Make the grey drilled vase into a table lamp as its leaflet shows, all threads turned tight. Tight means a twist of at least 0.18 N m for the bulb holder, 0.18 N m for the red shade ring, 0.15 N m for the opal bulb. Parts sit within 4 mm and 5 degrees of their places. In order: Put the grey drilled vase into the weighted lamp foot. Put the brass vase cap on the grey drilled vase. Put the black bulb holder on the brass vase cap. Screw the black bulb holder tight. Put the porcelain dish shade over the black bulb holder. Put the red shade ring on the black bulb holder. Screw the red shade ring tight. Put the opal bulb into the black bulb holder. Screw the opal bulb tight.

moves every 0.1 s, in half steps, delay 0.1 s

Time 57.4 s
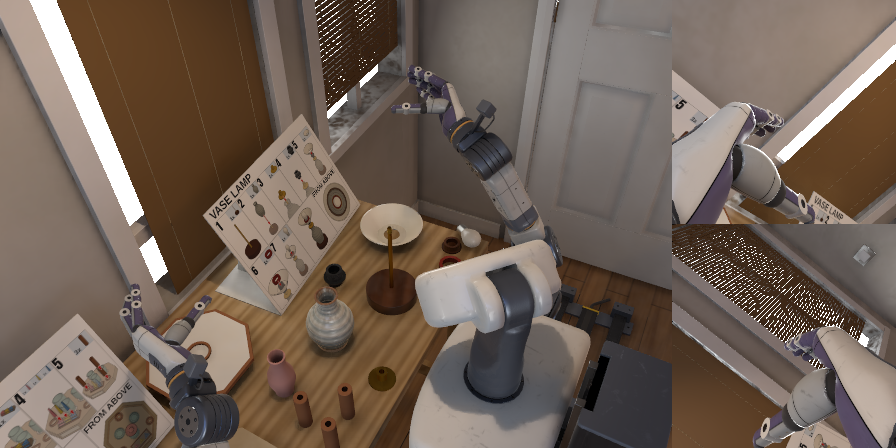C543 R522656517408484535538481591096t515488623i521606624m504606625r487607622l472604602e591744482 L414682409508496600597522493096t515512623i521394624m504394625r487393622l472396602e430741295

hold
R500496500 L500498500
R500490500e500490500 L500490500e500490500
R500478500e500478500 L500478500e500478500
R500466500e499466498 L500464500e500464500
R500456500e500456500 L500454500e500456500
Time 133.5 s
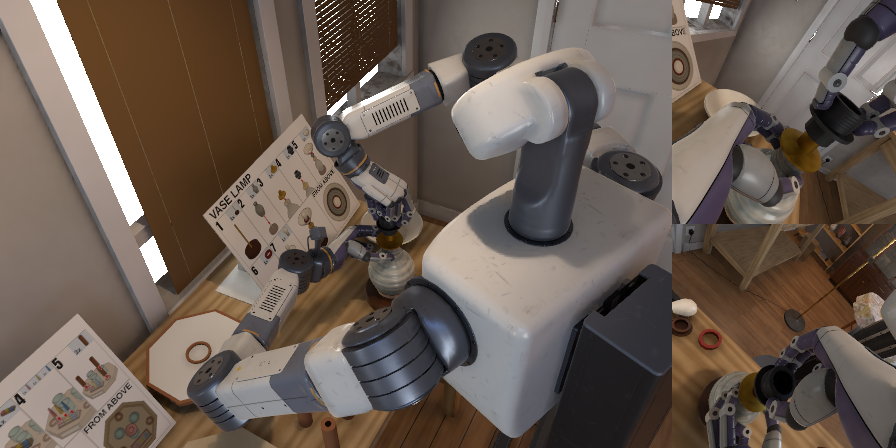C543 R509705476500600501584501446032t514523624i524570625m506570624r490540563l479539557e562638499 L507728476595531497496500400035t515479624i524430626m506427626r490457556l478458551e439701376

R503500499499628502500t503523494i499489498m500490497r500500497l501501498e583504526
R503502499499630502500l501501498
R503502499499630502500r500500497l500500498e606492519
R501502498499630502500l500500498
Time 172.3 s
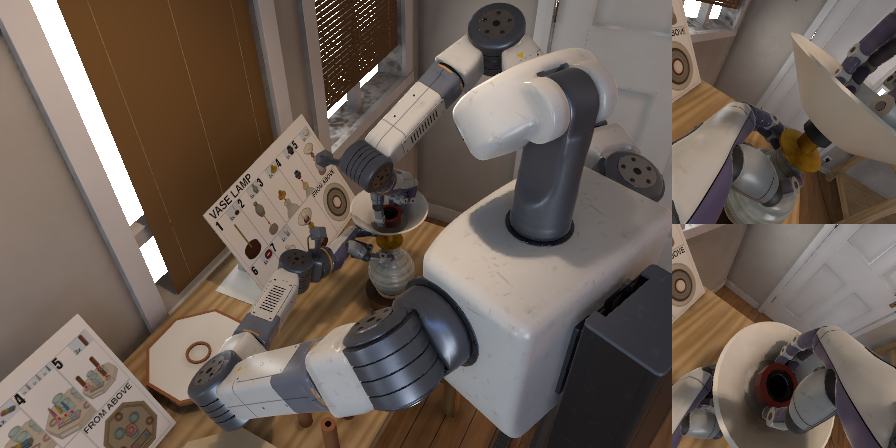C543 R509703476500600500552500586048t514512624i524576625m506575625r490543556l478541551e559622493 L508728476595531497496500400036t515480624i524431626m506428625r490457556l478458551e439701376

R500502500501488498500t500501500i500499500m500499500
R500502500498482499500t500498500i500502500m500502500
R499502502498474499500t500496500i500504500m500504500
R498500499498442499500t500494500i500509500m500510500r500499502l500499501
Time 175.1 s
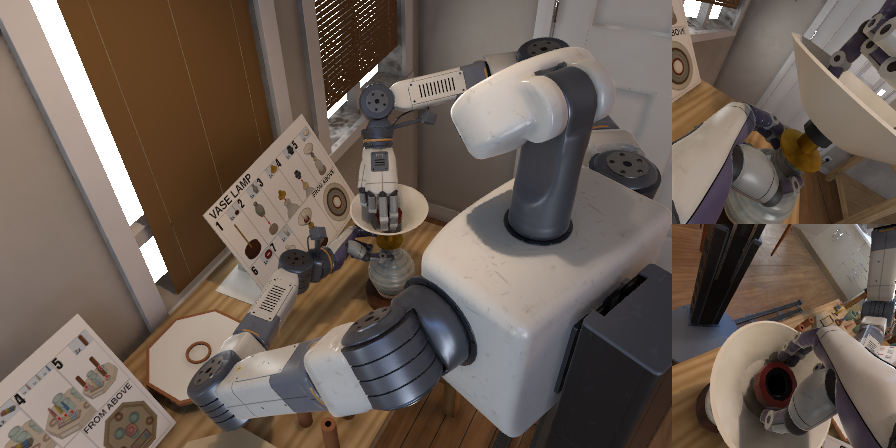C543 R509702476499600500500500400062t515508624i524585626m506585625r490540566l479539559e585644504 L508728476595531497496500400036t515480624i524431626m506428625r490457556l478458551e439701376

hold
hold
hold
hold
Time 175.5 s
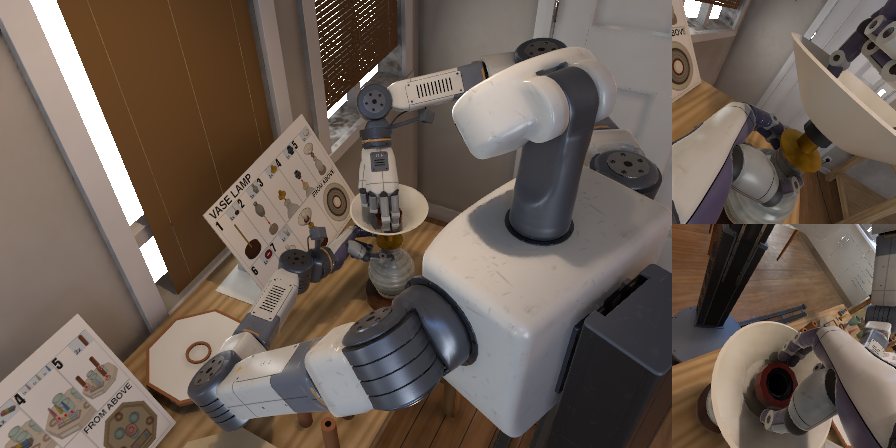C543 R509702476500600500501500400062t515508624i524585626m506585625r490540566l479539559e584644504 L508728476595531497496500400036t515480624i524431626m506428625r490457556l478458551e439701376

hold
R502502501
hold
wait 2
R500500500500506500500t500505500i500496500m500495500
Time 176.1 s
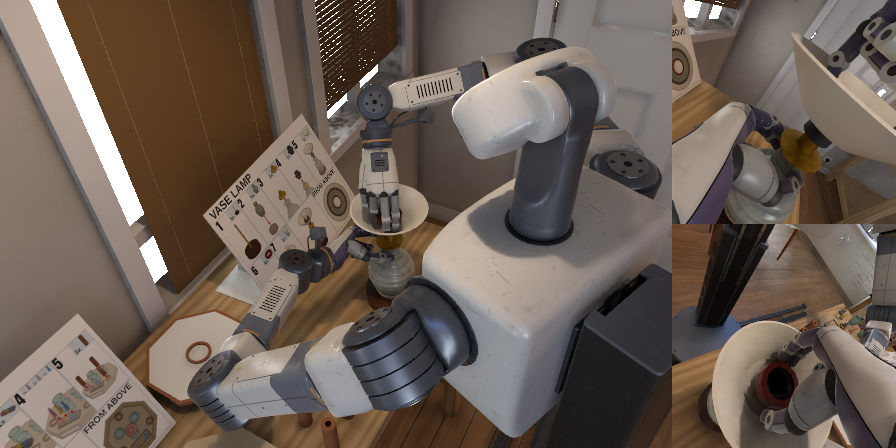C543 R509702476500600500500500400062t515508624i524585626m506585625r490540566l479539559e585644504 L508728476595531497496500400036t515480624i524431626m506428625r490457556l478458551e439701376

R500500500500512500500t500512500i500488500m500488500
R500500500500518500500t500512500m500488500
R500500500500526500500t500505500i500499500m500498500
R499502502502560501500t502514498i499497499m500496498r500501498l500500498e553490501
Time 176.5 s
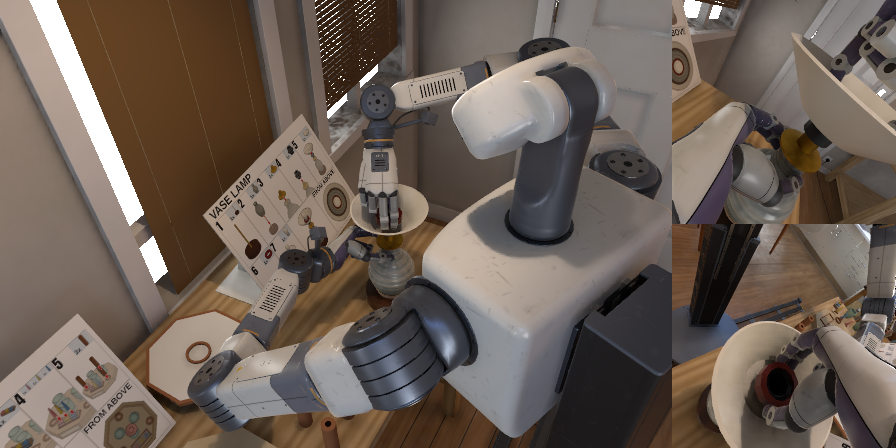C543 R509702476500600500486500401051t514513625i524579626m507579626r490540566l479539559e587644505 L508728476595531497496500400036t515480624i524431626m506428625r490457556l478458551e439701376

R501502503502596501500t503523496i499492499m499492497r500500497
R502502501500618500500t502524495i499489498m499490497r500500497l501500497e598474493
R501502498499622502500t502525495i499486498m500486497r500500497e586460487
R501502498499608502500i498485498r500500497l501501498e565444484
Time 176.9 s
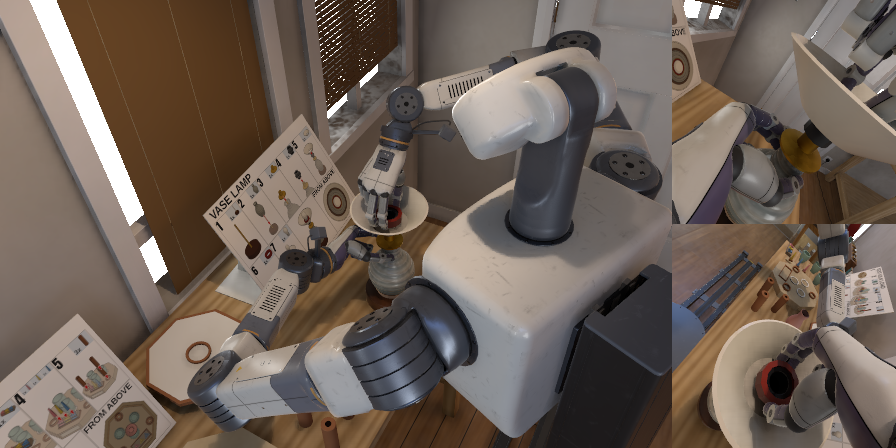C543 R509703476501600501430501429048t515516624i524580625m506579625r490540562l479539556e602640504 L508728476595531497496500400036t515480624i524431625m506428625r490457556l478458551e439701376

R501502498499590502500r500500497l500500498
R500502500500576500500r500500497l500500498
R500502500500572500500
R501502498500570500500i499487498r500501497l500501498e506490496
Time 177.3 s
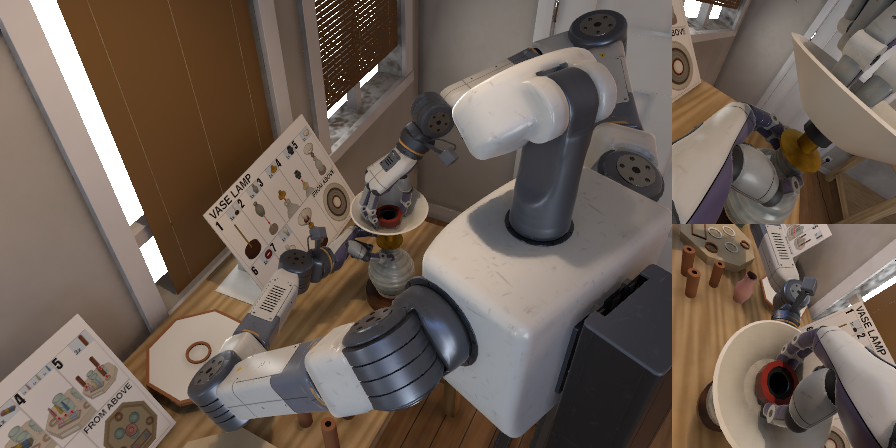C543 R509703476501600501403501475048t515515624i524579625m507578625r490540559l479540554e608630501 L508728476595531497496500400036t515480624i524431626m506428625r490457556l478458551e439701376

R501502498500572500500e505522504
R500502500500574500500
R500502500500582500500r500501499l500501498
R498502499500592500500
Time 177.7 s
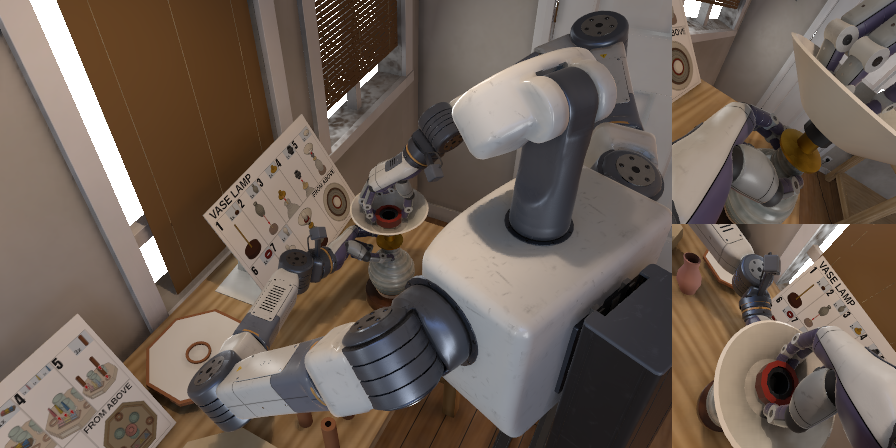C543 R509703476500600500404500529048t514516624i524579625m507579625r490541557l478541551e607633502 L508728476595531497496500400036t515480624i524431626m506428625r490457556l478458551e439701376

R498502499500604500500
R497502501500616500500t504525495r499501499e390498508
R499502502502624501500
R497502501503628499500e354498491 Lt504474493i498512497m499512497
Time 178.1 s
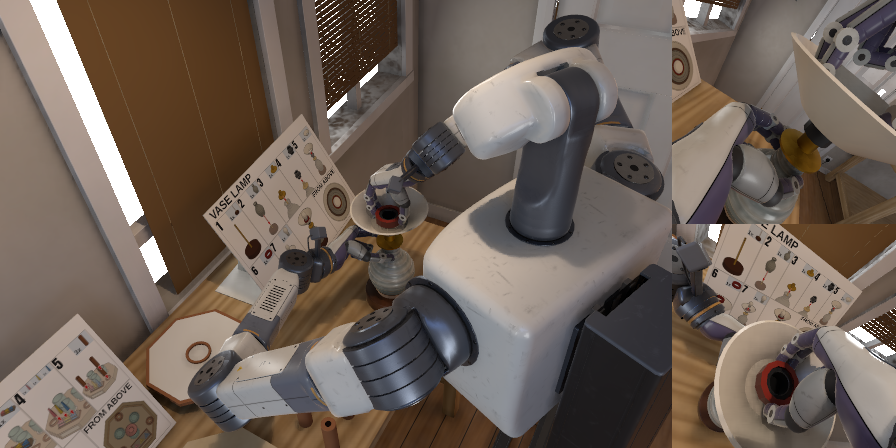C543 R509703476499600499449500586048t515515624i524579625m507578625r490542556l478541551e590634503 L508728476595531497496500400036t515480624i524431626m506428625r490457556l478458551e439701376

R497502501501630498500e360500483
R497502501499630497500e368470466
R500502500501612498500e393448459
R500502500502570496500
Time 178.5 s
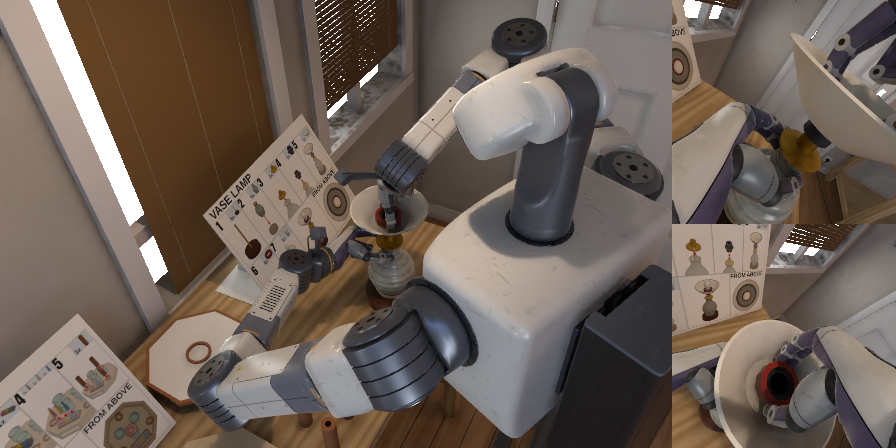C543 R509703476499600500523500597048t514515624i524578625m507578625r490542556l478541551e567629499 L508728476595531497496500400036t514480624i524431626m506427626r490457556l478458551e439701376

R499500502502530496500
hold
hold
R499502502501494498500t504523496i498489499m499490498r500501500
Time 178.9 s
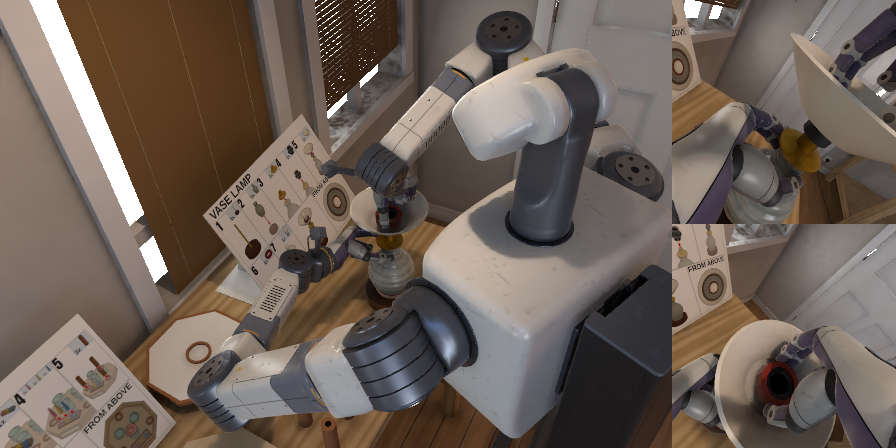C543 R509703476499600500529500596048t514515624i524578625m507578625r490542556l478541551e564627497 L508728476595531497496500400036t514480624i524431626m506427626r490457556l478458551e438701376

R499502502501488498500t502510499i499496500m500496499
R499502502500484500500t500499500i500501500m500501500r500499500
R499502502498474499500t499497500i501503500m501503500r500499500e514490502
R499500502499440497500t499496500i501505500m501505500
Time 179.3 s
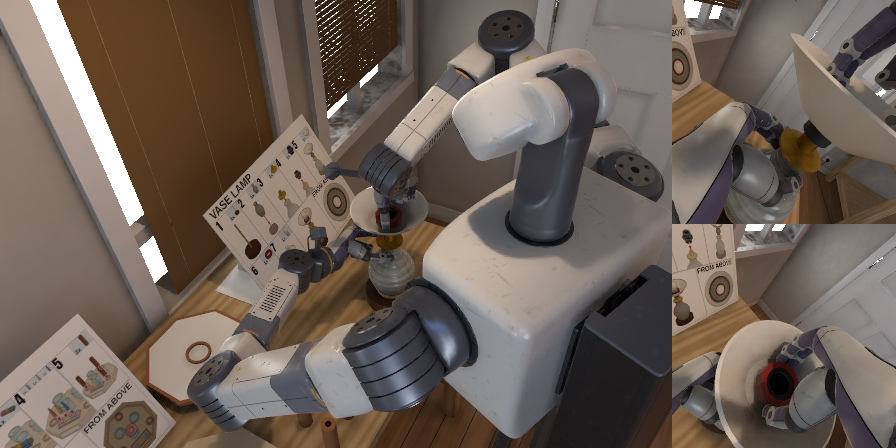C543 R508703476499600500516500599054t514512625i524581626m507580625r490542556l478541551e566627497 L508728476595531497496500400036t514480624i524431626m506427626r490457556l478458551e439701376

R500498500501404498500t500494500i500507500m500507500r500500503l500500502
R503496499500380500500i500504500m500505500r500499504l500499503e613492522
R503494499500372500500t501498500r500499507l501498506
R502494501500370500500l500499503e641502511
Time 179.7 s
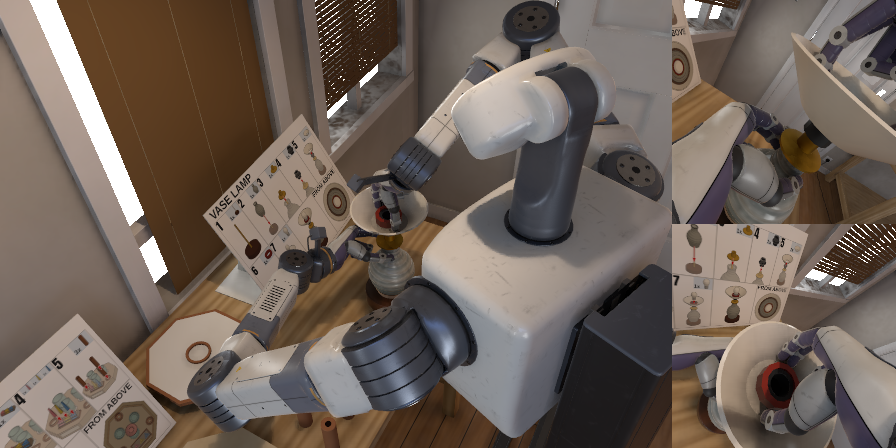C543 R509703476500600500444500583064t515507625i524586626m507586625r490541562l478540555e583625501 L508728476595531497497500400036t514480624i524431626m506427626r490457556l478458551e439701376

R500496500500374500500t501501500r500499504l500500502
R500496500500384500500r500500502l500500502e607498493
R501496498500398500500t500501500m500499500r500500502e574486488
R500496500499410502500
